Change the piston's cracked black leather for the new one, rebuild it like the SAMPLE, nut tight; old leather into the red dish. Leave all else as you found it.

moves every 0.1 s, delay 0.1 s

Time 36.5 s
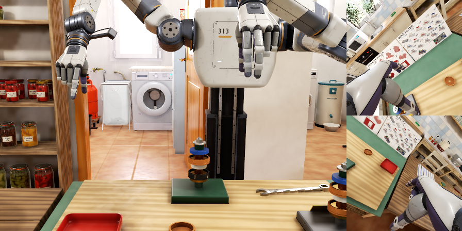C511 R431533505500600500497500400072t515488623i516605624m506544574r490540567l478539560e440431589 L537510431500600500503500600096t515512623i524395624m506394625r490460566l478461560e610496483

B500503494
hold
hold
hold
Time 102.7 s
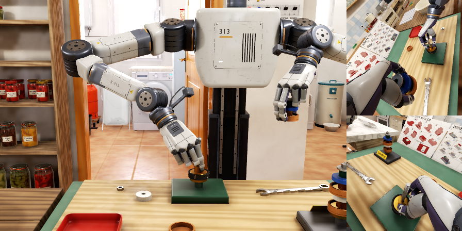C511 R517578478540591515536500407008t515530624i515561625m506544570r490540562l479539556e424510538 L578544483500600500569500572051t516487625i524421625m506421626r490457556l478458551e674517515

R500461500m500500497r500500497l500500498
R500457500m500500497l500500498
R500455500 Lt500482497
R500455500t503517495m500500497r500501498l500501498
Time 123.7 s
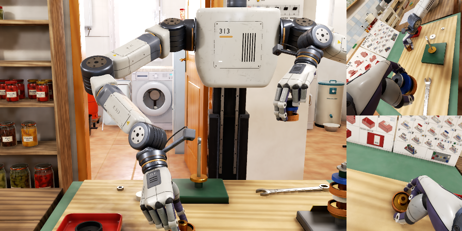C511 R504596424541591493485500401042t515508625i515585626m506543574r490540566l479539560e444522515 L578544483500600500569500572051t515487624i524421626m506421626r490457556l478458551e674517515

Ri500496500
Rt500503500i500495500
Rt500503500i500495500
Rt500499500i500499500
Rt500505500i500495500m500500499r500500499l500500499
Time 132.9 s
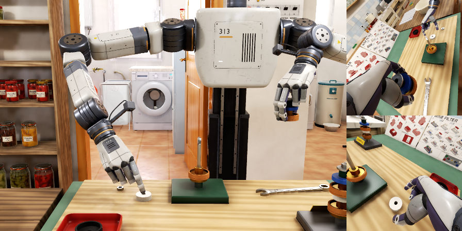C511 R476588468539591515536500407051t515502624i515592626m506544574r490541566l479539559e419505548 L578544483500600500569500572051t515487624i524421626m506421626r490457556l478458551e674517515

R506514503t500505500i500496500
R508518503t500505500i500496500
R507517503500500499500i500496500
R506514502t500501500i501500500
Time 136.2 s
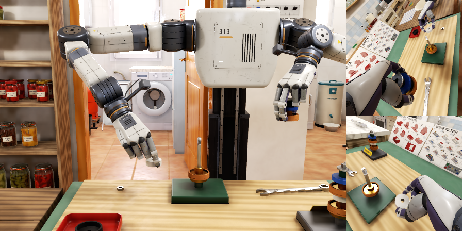C511 R488571471540591515536500407023t515520624i515571625m506544564r490541557l479540552e417497550 L578544483500600500569500572051t516487625i524421626m506421626r490457556l478458551e674517515

R527461507t501514497i502486497r500501499
R529467507t501516497i502485496r500501499l500501499
R529476506t502517496i503483495
R530485506t501515497i502485496r500501499
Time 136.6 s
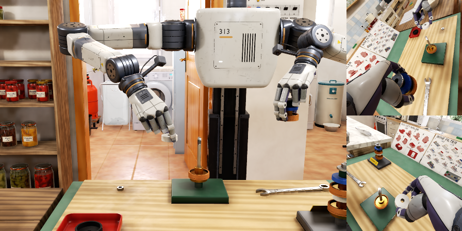C511 R499555474539591515536500407023t515520624i515570626m506545563r490542557l478541551e417494550 L578544484500600500569500572051t516487625i524421626m506421626r490457556l478458551e674517515

R530492507t501514497i502487497
R530497508t501508499i501492499
R528500507e507499481
R523503505
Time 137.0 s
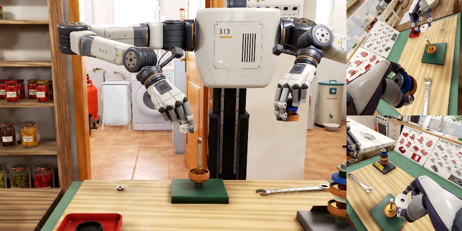C511 R511551477540591515536500407023t515520624i515570625m506545563r490543556l478542551e419494544 L578544483500600500569500572051t516487625i524421626m506421626r490457556l478458551e674517515

R515507504r500500501
R507508502
Lt500482497
hold
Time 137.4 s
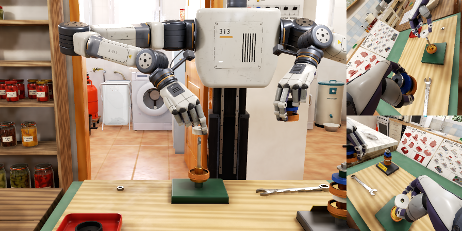C511 R518553478540591515536500407023t515519624i515571626m506545563r490543556l478542551e421494538 L578544483500600500569500572051t516487625i524421626m506421626r490457556l478458551e674517515

hold
hold
R499501500
R498503500
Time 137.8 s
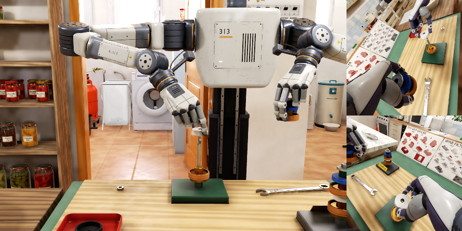C511 R518554478540591515536500407023t515519624i515571626m506545563r490543557l478542551e421495538 L578544483500600500569500572051t515487624i524421626m506421626r490457556l478458551e674517515

R498505500
R499505500
R500505500
R500505500
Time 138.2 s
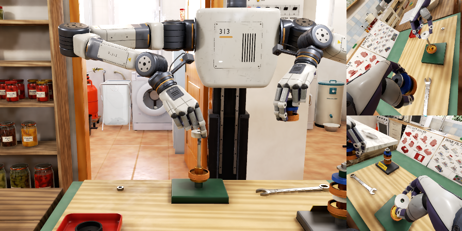C511 R517555478540591515536500407023t515519624i515571626m506545563r490543557l478542551e421495539 L578544483500600500569500572051t515487624i524421626m506421626r490457556l478458551e674517515

R500505500
R500505500
R500506500
R500506500
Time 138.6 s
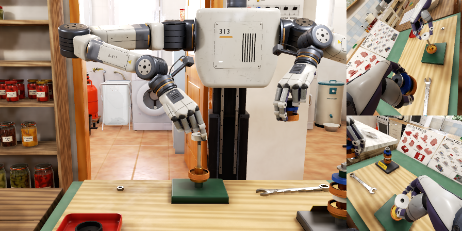C511 R517558478540590515536500407023t516519624i515571626m506545563r490543557l478542551e421496538 L578544483500600500569500572051t515487624i524421626m506421626r490457556l478458551e674517515

R500504500
hold
hold
hold
R500511501
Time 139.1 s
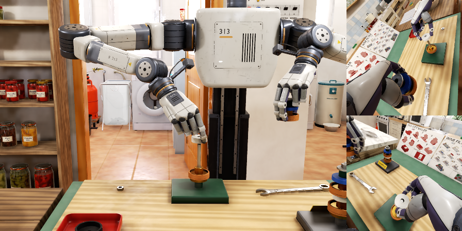C511 R517559478540590515536500407023t516519624i515570626m506545563r490543557l478542551e421497538 L578544483500600500569500572051t515487624i524421626m506421626r490457556l478458551e674517515

R500523500
R500531500
R499531500
R500528500
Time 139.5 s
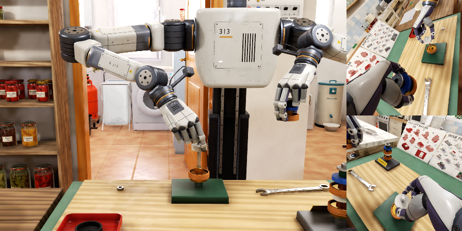C511 R517566478540591515536500407024t516519624i515570626m506545563r490543557l478542551e422500537 L578544484500600500569500572051t515487624i524421626m506421626r490457556l478458551e674517515

R500523500e504509495
R500516500e504505495
R499511500
R500506500
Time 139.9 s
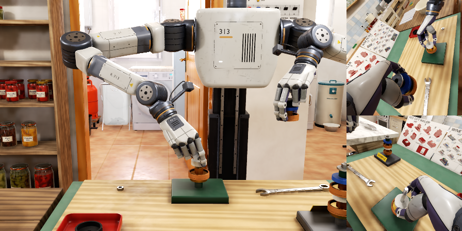C511 R517576478540590515536500407024t516519624i515570626m506545563r490543557l478542551e423503535 L578544483500600500569500572051t515487624i524421626m506421626r490457556l478458551e674517515

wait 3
Rt500505499i500496499
Rt500501500i500501500
Rt500498500i500502500
Rt500496500i500504500
Rt500490500i500512500m500499503r500499502l500499501
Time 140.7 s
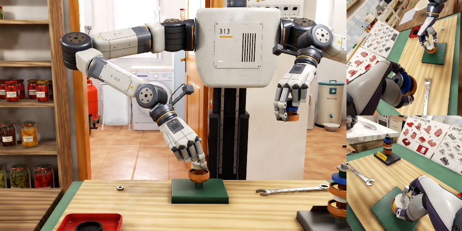C511 R517577478540591515536500407025t516518625i515572626m506545563r490543557l478542551e424504535 L578544484500600500569500572051t515487624i524421626m506421626r490457556l478458551e674517515

Rt500490500i500512500m500500506r500498504l501498505
Rt500495500i500508500m500500506r500499503l500499503
Rm500500506r500497504l501498504
R497494499m500499505r500498504l501498503
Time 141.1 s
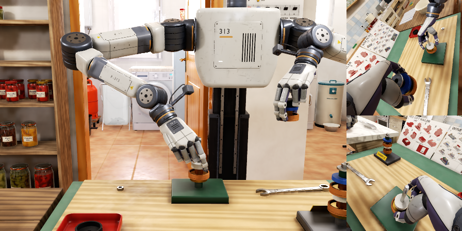C511 R517577478540591515536500407040t516509625i515584626m506544568r490541560l478540554e424504535 L578544483500600500569500572051t515487624i524421626m506421626r490457556l478458551e674517515

R492484498t499501500m500499504l501498503
R484476497499499502500l500500502
R475475499498497504500r500500502
R464478502497495506500m500500501r500501501l500500501 L494500500
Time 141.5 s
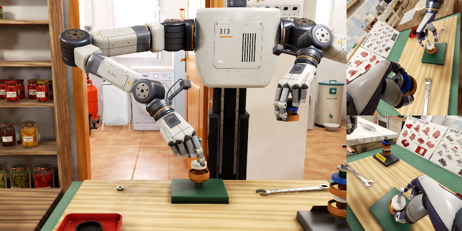C511 R514572477539591515537500407039t515510624i515584626m506543573r490539564l479538558e422500537 L578544483500600500569500572051t515487624i524421626m506421626r490457556l478458551e674517515

R454481504495494509500r500501501l500500502 L484500499
R447481505494493510500r500501501 L472501497
R444482505494493511500 L463502496
R444482505494492511500 L457503496
